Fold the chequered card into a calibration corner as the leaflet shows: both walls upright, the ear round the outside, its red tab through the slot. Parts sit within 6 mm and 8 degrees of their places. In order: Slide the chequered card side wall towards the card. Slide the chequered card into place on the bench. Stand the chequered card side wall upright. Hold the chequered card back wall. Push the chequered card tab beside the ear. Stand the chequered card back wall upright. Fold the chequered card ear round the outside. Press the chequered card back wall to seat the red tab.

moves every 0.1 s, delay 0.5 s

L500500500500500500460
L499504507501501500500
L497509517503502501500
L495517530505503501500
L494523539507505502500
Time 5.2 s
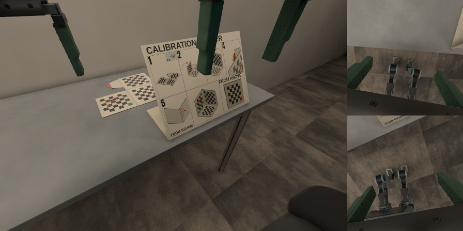C540 R523521301500600500592501538110e590503305 L444526301500600500592500540110e403498242

L493527545509506502500
L494528546509506502500
L493528545509505502500
L493529544509505502500e509515513
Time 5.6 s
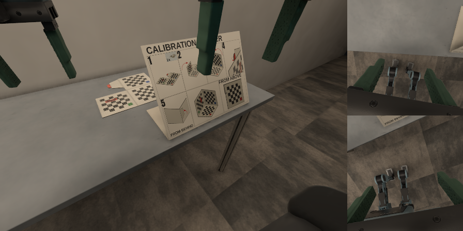C540 R523521301500600500592501538110e590503305 L443529306499600503592500538070e404499244

L494530544510506502500
L494531543510506503500
L494533542509505503500
L494534541509505502500
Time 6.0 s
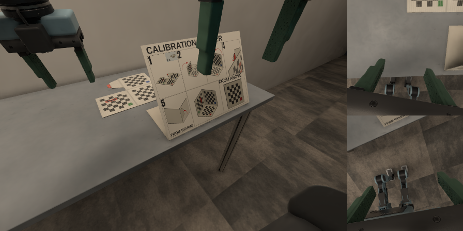C540 R523521301500600500592501538110e590503305 L440540325497599514595498531070e407506251

L495535539510506502500
L495537537510506502500
L495538535509506502500
L495541533509505502500
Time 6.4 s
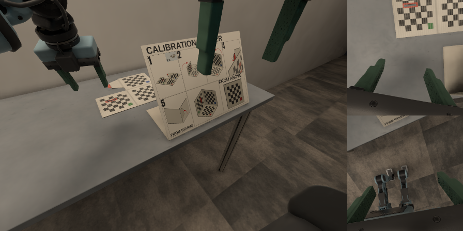C540 R523521301500600500592501538110e590503305 L437553344495596527597498523070e411514257

L497537526508505502500
L498529517507504501500
L499517510505502501500
L500507504
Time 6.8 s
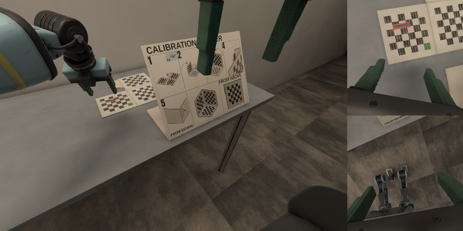C540 R523521301500600500592501538110e590503305 L435569360496592540599499514070e417525264

L501502501
hold
hold
L499505501
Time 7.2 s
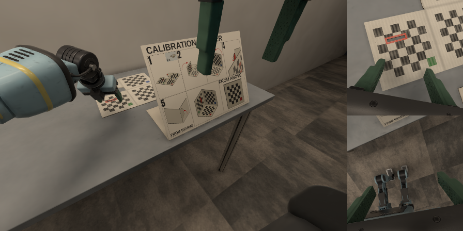C540 R523521301500600500592501538110e590503305 L433583369496587549600500508070e421536267

L498513502500499499500
L499517503
L500516502
L500514500
L499510499
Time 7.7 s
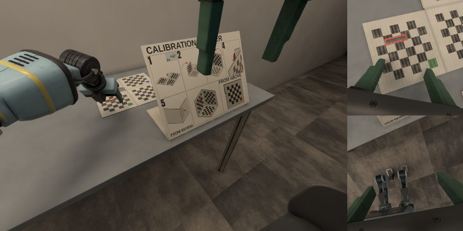C540 R523521301500600500592501538110e590503305 L433584370496587550600500507070e421537267

L495507497
L488506493
L477506486
L465506479
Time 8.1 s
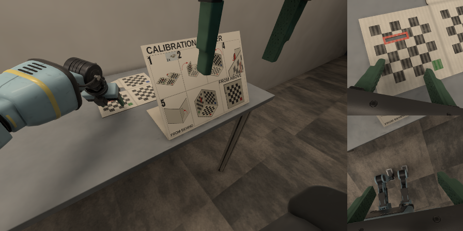C540 R523521301500600500592501538110e590503305 L433590371496587550600499508070e422540268

L459506475
L459506474
L460506473
L461507472e466496475
